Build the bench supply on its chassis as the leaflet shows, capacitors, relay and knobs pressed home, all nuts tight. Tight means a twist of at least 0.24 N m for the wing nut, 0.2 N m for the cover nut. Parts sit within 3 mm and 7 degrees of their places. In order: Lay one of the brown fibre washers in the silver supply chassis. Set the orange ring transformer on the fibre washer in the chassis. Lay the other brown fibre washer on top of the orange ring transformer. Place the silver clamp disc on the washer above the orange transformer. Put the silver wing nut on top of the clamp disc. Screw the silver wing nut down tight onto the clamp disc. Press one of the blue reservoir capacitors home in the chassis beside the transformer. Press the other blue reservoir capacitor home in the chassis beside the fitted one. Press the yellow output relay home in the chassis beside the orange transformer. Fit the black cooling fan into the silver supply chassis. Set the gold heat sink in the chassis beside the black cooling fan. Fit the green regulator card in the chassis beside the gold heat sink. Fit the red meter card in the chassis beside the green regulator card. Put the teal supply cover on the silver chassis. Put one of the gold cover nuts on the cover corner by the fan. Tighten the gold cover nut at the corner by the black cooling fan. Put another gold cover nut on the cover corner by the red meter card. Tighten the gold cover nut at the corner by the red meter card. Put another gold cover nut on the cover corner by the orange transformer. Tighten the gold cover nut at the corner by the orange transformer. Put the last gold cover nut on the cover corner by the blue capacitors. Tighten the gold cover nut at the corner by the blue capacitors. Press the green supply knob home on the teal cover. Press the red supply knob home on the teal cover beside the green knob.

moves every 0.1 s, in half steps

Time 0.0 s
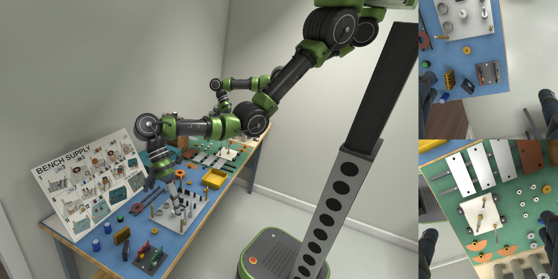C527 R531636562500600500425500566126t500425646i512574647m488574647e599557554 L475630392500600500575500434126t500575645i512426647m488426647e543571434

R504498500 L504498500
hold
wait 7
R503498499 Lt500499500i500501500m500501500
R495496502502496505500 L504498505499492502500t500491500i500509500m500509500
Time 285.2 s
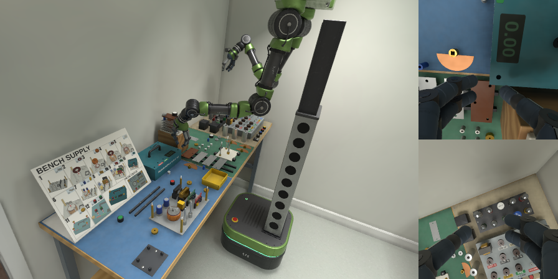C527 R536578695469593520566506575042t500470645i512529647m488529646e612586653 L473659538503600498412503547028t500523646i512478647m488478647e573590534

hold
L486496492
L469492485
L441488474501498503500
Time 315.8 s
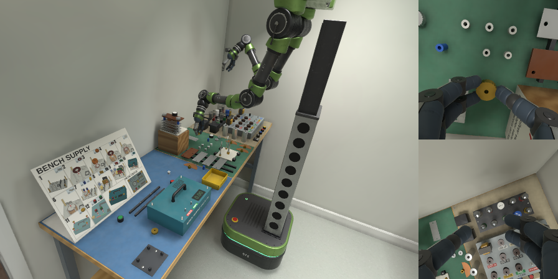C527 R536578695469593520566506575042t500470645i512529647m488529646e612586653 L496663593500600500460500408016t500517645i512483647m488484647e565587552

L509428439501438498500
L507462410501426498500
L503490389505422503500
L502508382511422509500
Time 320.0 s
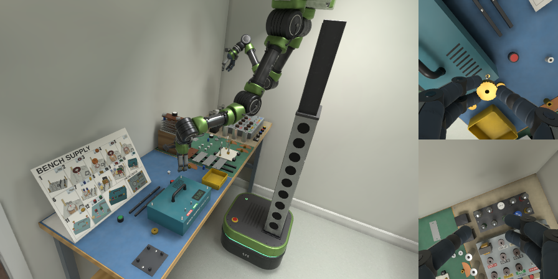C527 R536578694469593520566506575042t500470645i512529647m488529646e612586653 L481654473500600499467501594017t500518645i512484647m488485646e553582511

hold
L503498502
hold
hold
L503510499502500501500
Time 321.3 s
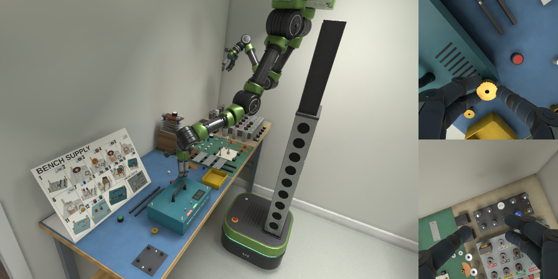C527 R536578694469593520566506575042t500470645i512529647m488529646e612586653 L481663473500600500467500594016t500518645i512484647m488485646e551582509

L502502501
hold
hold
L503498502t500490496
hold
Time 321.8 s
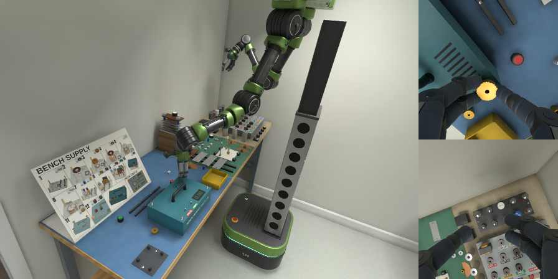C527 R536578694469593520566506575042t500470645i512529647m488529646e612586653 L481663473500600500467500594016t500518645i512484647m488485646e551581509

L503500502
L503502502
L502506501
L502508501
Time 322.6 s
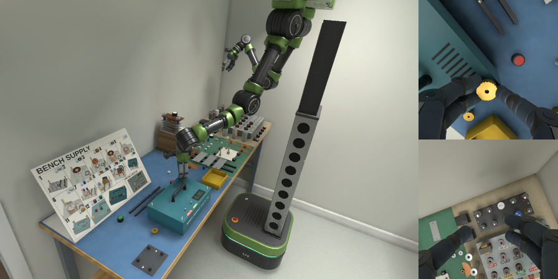C527 R536578694469593520566506575042t500470645i512529647m488529646e612586653 L481665473500600500467500594016t500517645i512483647m488485646e551581508

L505498503500546500500
L505498503500582500500
L505498503500610500500
L505496503500628500500
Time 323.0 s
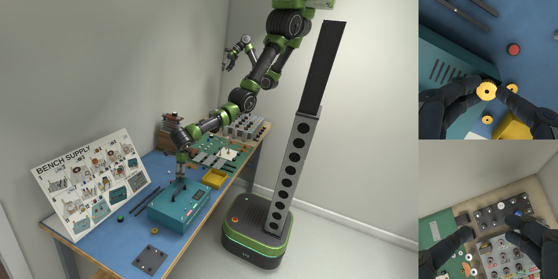C527 R536578694469593520566506575042t500470645i512529647m488529646e612586653 L482665473500600499503501600016t500517645i512483647m488485646e545578506

L506496501502636501500
L506496501503638499500
L506496501501640498500
L506496501501640498500
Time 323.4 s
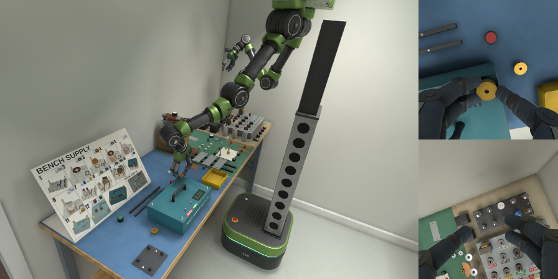C527 R536578694469593520566506575042t500470645i512529647m488529646e612586653 L482665473499600500577501563016t500517645i512483647m488485646e536572504

L505498498500640500500
L505496498500638500500
L505496498500638500500
L503496499498640499500
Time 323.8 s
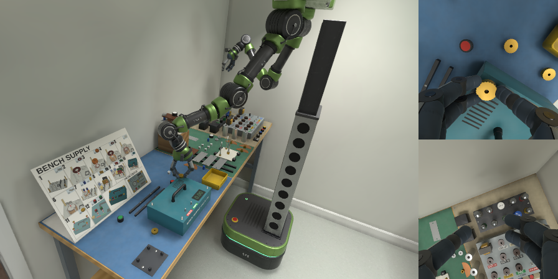C527 R536578694469593520566506575042t500470645i512529647m488529646e612586653 L482665473499600501600501492016t500517645i512483647m488485646e535574509

L503498499498640499500
L501498498498640499500
L501496498499640502500
L501496498499640502500
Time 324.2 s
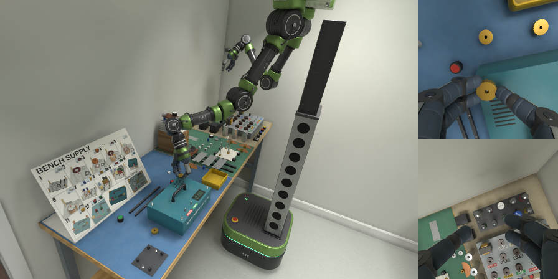C527 R536578694469593520566506575042t500470645i512529647m488529646e612586653 L482665472500600502566502425016t500517645i512483647m488485646e544580517

L501496498499640502500
L500496500499640502500
L500498500498642503500
L501498503498642503500
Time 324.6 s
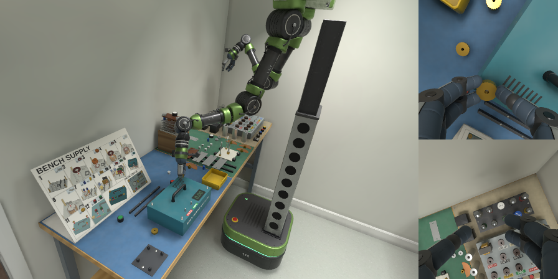C527 R536578694469593520566506575042t500470645i512529647m488529646e612586653 L481665472502600502494503400016t500517645i512484646m488485646e556586523

L501498503498638503500
L501498503497618505500
L501498503499592506500
L502498501499558506500
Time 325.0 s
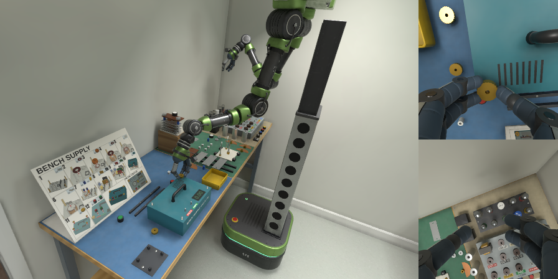C527 R536578694469593520566506575042t500470645i512529647m488529646e612586653 L481665472502600500436502423015t500518645i512485646m488485646e565589526

hold
L502498501501512503500
hold
hold
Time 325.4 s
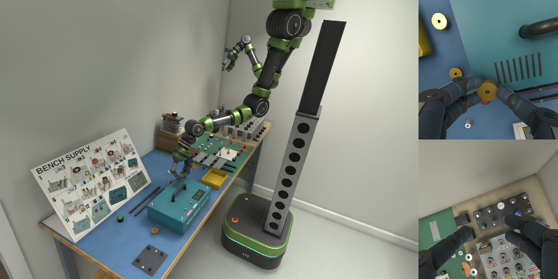C527 R536578695469593520566506575042t500470645i512529647m488529646e612586653 L481665472501600500429501429015t500518645i512485646m488485646e567589526

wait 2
Lt500495499i500504499m500503499
Lt500499500i500501500m500501500
Lt500501500i500498500m500498500
Lt500503500i500497500m500497500
Lt500504500i500496500m500496500
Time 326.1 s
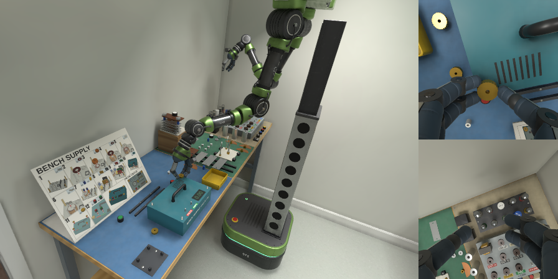C527 R536578695469593520566506575042t500470645i512529647m488529646e612586653 L481665473501600500429501429021t500520645i512482647m488483646e567589526

hold
Lt500501500i500497500m500497500
Lm500497500
L503494499t500501500
L503486499i500499500
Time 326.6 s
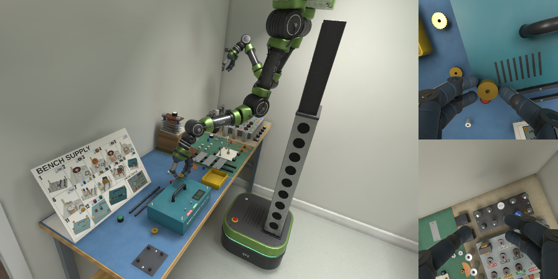C527 R536578695469593520566506575042t500470645i512529647m488529646e612586653 L481664473501600500429501429027t500523645i512479647m488479646e567589526

L503478499500488500500
L503474499499466502500
L503478499500432500500
L504484500500398500500
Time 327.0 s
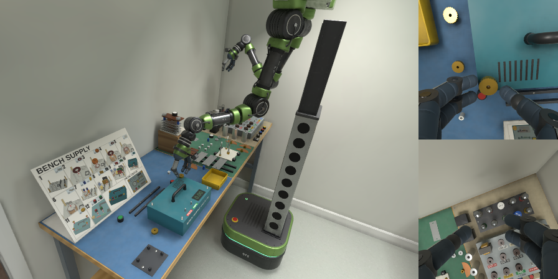C527 R536578695469593520566506575042t500470645i512529647m488529646e612586653 L482661473501600501446501416028t500523645i512478647m488479646e567589526

L503492499500372500500
L503496499498358499500
L501496498498352499500
L502496497497350498500
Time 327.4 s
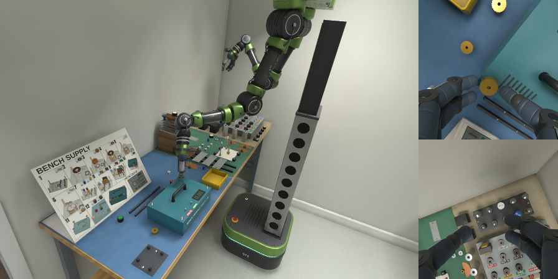C527 R536578695469593520566506575042t500470645i512529647m488529646e612586653 L482661473500600502520502402028t500523645i512478647m488479646e557587524

L503496499498350499500
L503496499498350499500
L503496502499350497500
L503496502499350497500
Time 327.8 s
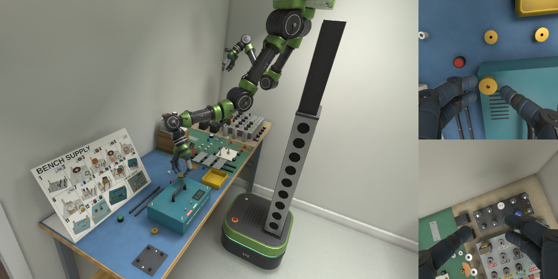C527 R536578694469593520566506575042t500470645i512529647m488529646e612586653 L482661473499600501586501449028t500523645i512478647m488479646e544581517

L502500501502350497500
L499504497502352497500
L497506498502352497500
L498504499501350498500
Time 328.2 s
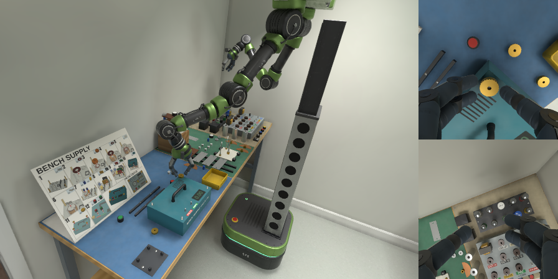C527 R536578694469593520566506575042t500470645i512529647m488529646e612586653 L481662473500600500596500529028t500523645i512478647m488479646e534573508

L502498501501350498500
L507490504501350498500
L509486505501352498500
L507488504500352500500
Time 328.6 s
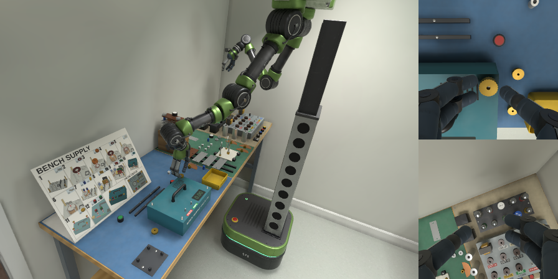C527 R536578694469593520566506575042t500470645i512529647m488529646e612586653 L481661473500600500552500585028t500523645i512478647m488479646e538573504

L505492503502350501500
L503496502502350501500
L501496503502350501500
L502498501502350501500
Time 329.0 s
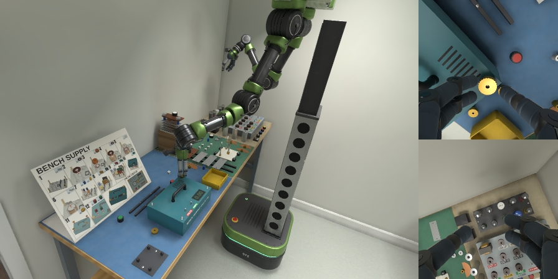C527 R536578694469593520566506575042t500470645i512529647m488529646e612586653 L481661473501600500463501593028t500523645i512478647m488479646e550581508

L502498501502350501500
L503498502502352501500
L503496502500352500500
L502496501499352502500
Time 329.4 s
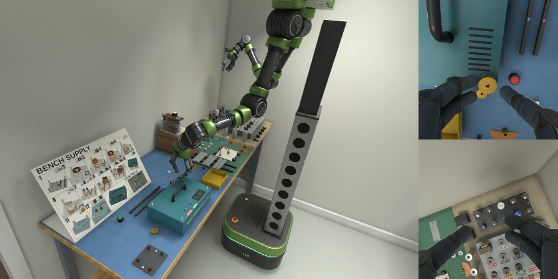C527 R536578694469593520566506575042t500470645i512529647m488529646e612586653 L481661473502600501407501536028t500523645i512478647m488479646e562587518

L501496498499364502500
L500498500498386503500
L498502499498418503500
L500514500
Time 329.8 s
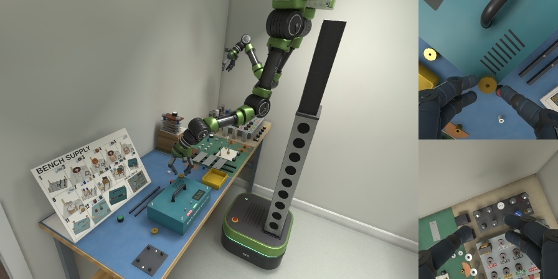C527 R536578695469593520566506575042t500470645i512529647m488529646e612586653 L481661473500600501403501476028t500523645i512478647m488479646e568589524

L502522501
L503522502
L502516501500498500500
hold
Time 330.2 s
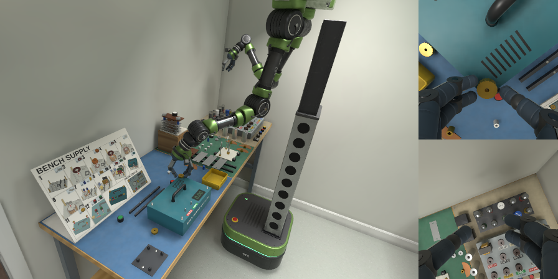C527 R536578695469593520566506575042t500470645i512529647m488529646e612586653 L481664473500600501404500471028t500523645i512478647m488479646e568589525

hold
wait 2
L503498499t500495500i500505500m500504500
hold
Lt500495500i500505500m500504500
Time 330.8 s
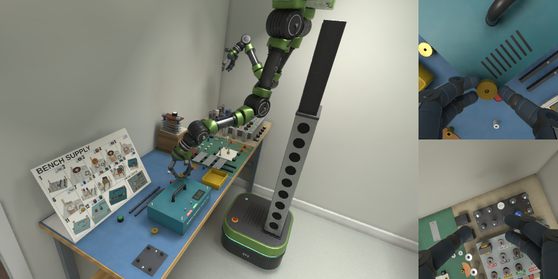C527 R536578695469593520566506575042t500470645i512529647m488529646e612586653 L481665473500600501404500470022t500520645i512481647m488481646e568589525

Lt500495500i500505500m500504500
Lt500500499i500501500m500505500
Lt500497499i500502499m500501500
Lt500493497i500506497m500504498
Lt500490496i500508497m500506497
hold
Lt500491497
Lm500506498
Lt500491497
L502498501500512500500m500507498
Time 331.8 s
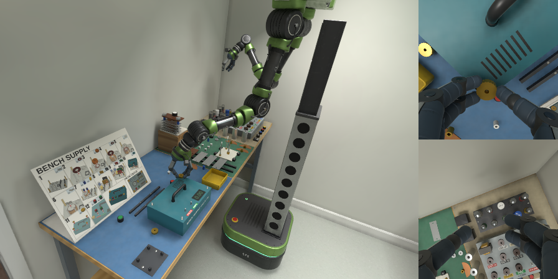C527 R536578695469593520566506575042t500470645i512529647m488529646e612586653 L481665473500600501404500470017t500518645i512484646m488483646e567589525

L502498501500534500500i500508498
L502498501500568500500t500490497
L501498503500602500500i500508497
L501498503500628500500
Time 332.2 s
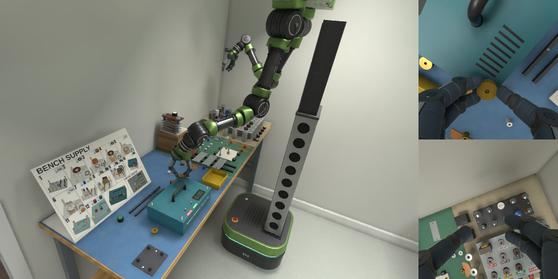C527 R536578695469593520566506575042t500470645i512529647m488529646e612586653 L481665473501600501400501499017t500518645i512484647m488484646e566588522

L502496504502642501500
L502496504501648503500
L502496504502650501500
L505496503502650501500
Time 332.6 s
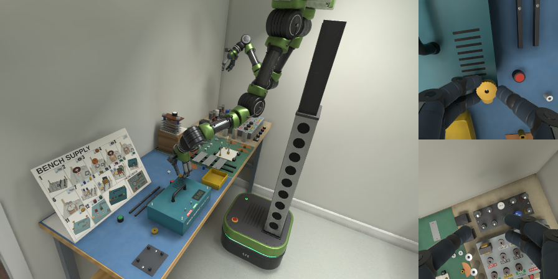C527 R536578694469593520566506575042t500470645i512529647m488529646e612586653 L481665473502600499423502563017t500518645i512484646m488484646e557585514

L505496503503650499500t500492497i500507498m500505498
L505498503503650499500t500491497i500508498m500506498
L506496501503650499500t500493498i500506498m500504499
L506496501503650499500
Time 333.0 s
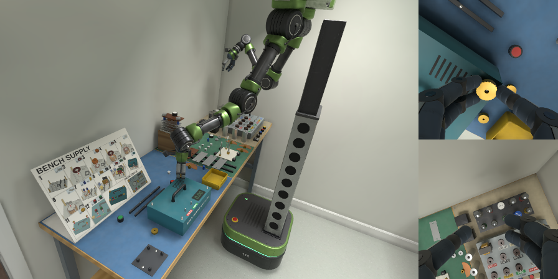C527 R536578694469593520566506575042t500470645i512529647m488529646e612586653 L482665473501600498505502600017t500518645i512483647m488484646e545578506

L507496499503648499500i500507498
L507498499501648498500m500505498
L507498499501648498500
L505496498499650497500
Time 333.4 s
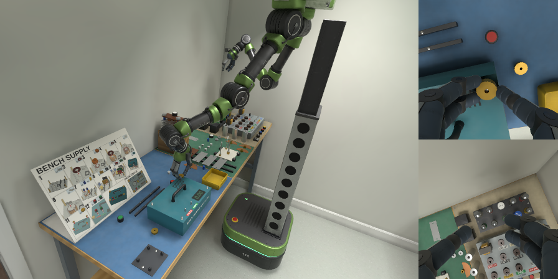C527 R536578694469593520566506575042t500470645i512529647m488529646e612586653 L482665473499600499577502564017t500518645i512483647m488484646e535572504

L505498498499650497500
L504498498499650497500
L504498498499648497500
L504498498499648497500
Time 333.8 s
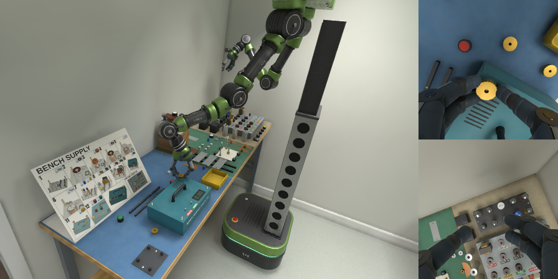C527 R536578695469593520566506575042t500470645i512529647m488529646e612586653 L482665472499600500599501487017t500518645i512483647m488483646e536575511

L502498497498650499500t500492497i500509497m500506498
L502498497498650499500t500490497m500507498
L502498497498650499500
L501498498497650501500t500491497i500510497
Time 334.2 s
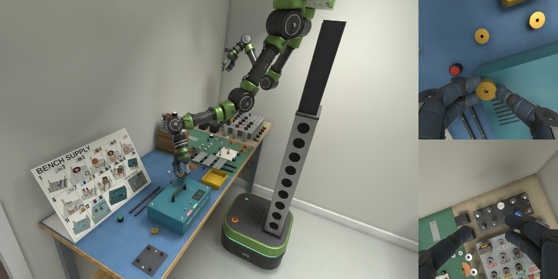C527 R536578695469593520566506575042t500470645i512529647m488529646e612586653 L482665472499600501557501418017t500517645i512483647m488483646e548583519

L501498498497650501500
L500498500497648501500
L500498500499646502500
L499498502499634502500
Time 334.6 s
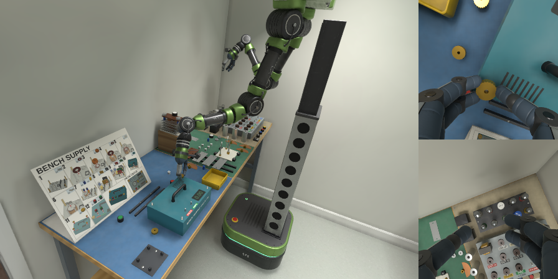C527 R536578695469593520566506575042t500470645i512529647m488529646e612586653 L481665472501600501479501402017t500517645i512483647m488483646e561588524

L502500501498614503500
L502500501498584503500
hold
L502500501501522503500
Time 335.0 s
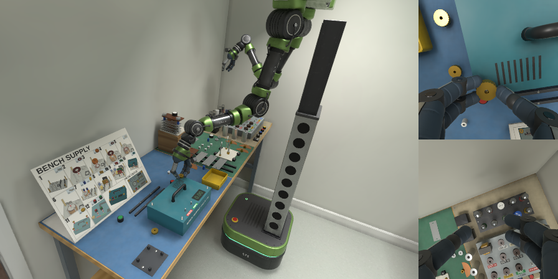C527 R536578695469593520566506575042t500470645i512529647m488529646e612586653 L481665472501600500432500427017t500517645i512484647m488483646e566589526

hold
hold
hold
Lt500492498i500507498m500506498
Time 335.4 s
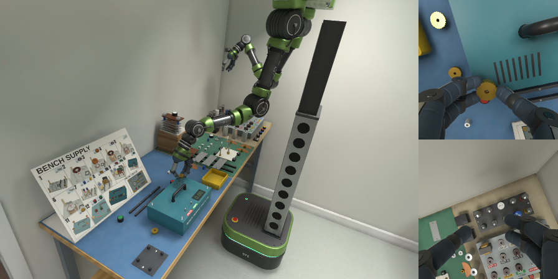C527 R536578695469593520566506575042t500470645i512529647m488529646e612586653 L481665472500600500430500429017t500518645i512484647m488483646e567589526

Lt500497499i500503499m500502499
Lt500501500i500499500m500499500
Lt500502500i500498500m500498500
Lt500503500i500497500m500497500
Lt500503500i500496500m500496500
L503498499i500497500m500497500
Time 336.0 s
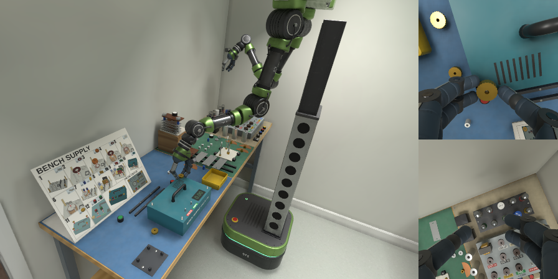C527 R536578695469593520566506575042t500470645i512529647m488529646e612586653 L481665472500600501430500429025t500522645i512480647m488480646e567589526

Li500497500
L503496499t500501500
L502490501i500499500
L503482499498498499500
L503476499498480499500
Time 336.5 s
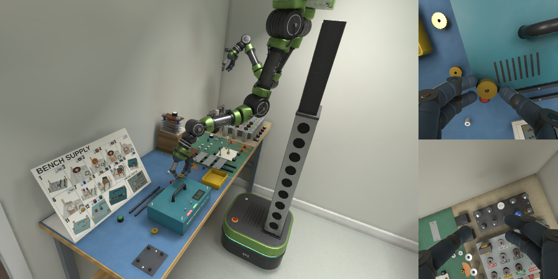C527 R536578695469593520566506575042t500470645i512529647m488529646e612586653 L481663472500600500430500428028t500523646i512478647m488478646e567589526

L503474499498454499500
L504480500500418500500
L503486499500386500500
L503494499500364500500
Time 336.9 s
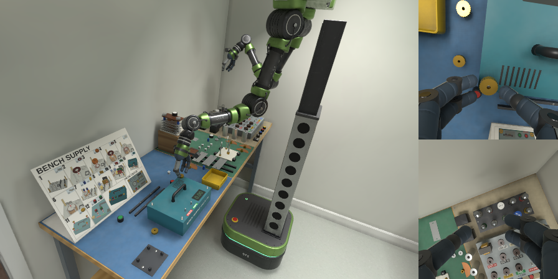C527 R536578695469593520566506575042t500470645i512529647m488529646e612586653 L482661473501600501468501405028t500523646i512478647m488478646e565589526

L501496498497354501500
L501496498497350501500
L503496499497350501500
L503496499498350499500
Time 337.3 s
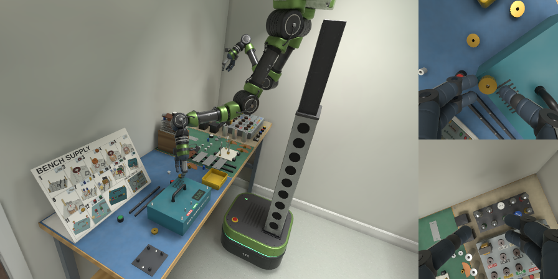C527 R536578695469593520566506575042t500470645i512529647m488529646e612586653 L482661473499600500548501412028t500523646i512478647m488478646e553585522

L504498500499350497500
L504496500501350498500
L503496502501352498500
L500500500501352498500
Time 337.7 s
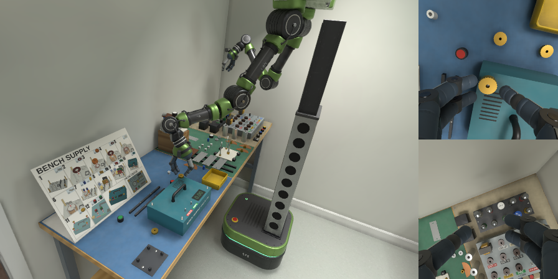C527 R536578694469593520566506575042t500470645i512529647m488529646e612586653 L482661473499600500597501476028t500523646i512478647m488478646e540578514

L498506499501352498500
L498506499501350498500
L500502500501350498500
L503494502500350500500
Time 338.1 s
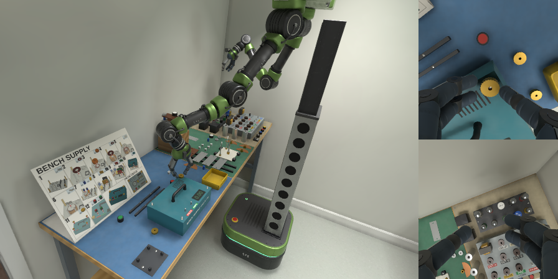C527 R536578694469593520566506575042t500470645i512529647m488529646e612586653 L481662473500600499583501555028t500523646i512478647m488478646e534571506

L507488504502350501500
L509488505502352501500
L507490504502352501500
L505494503502352501500
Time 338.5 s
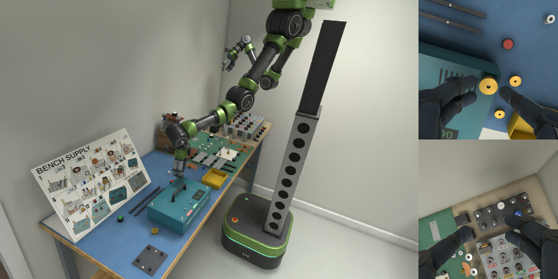C527 R536578694469593520566506575042t500470645i512529647m488529646e612586653 L481661473500600498516501599028t500523646i512478647m488478646e542576505

L503496502502350501500
L502498501503350502500
L501496503501350503500
L502496501501350503500
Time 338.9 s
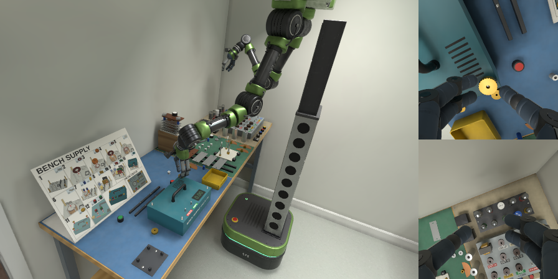C527 R536578694469593520566506575042t500470645i512529647m488529646e612586653 L481661473501600499438501578028t500523646i512478647m488478646e555583511

L502496501501350503500
L503498499501352503500
L503498499498354503500
L502498501498372503500
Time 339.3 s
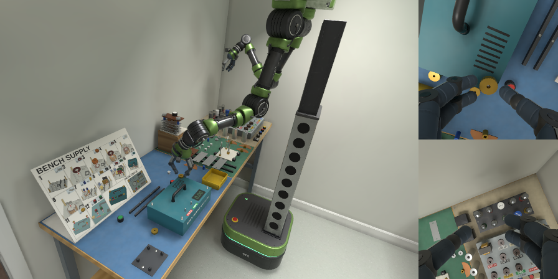C527 R536578695469593520566506575042t500470645i512529647m488529646e612586653 L481661472502600500400502508028t500523646i512478647m488478646e565588521

L500498500498398503500
L500506500498434503500
L500518500
L502524501
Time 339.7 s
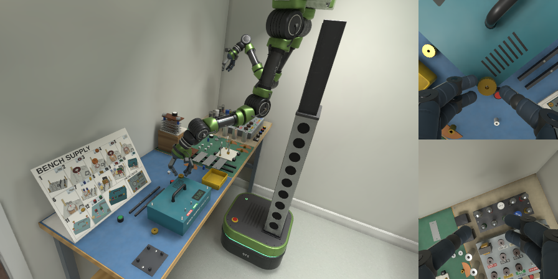C527 R536578695469593520566506575042t500470645i512529647m488529646e612586653 L481662472500600500404500471028t500523646i512478647m488478646e568589525

L502520501
L501512498
hold
hold
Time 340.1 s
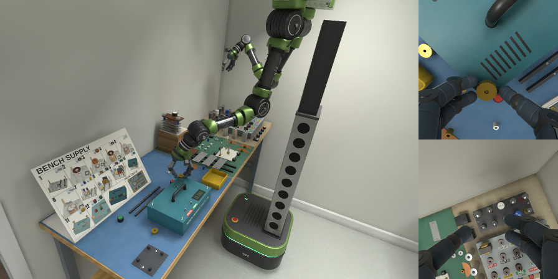C527 R536578695469593520566506575042t500470645i512529647m488529646e612586653 L481665472500600500404500470028t500523646i512478647m488478646e568589525

hold
Lt500496500i500504500m500503500
Lt500495500i500506500m500504500
Lt500495500m500504500
Lt500495500i500506500m500505500
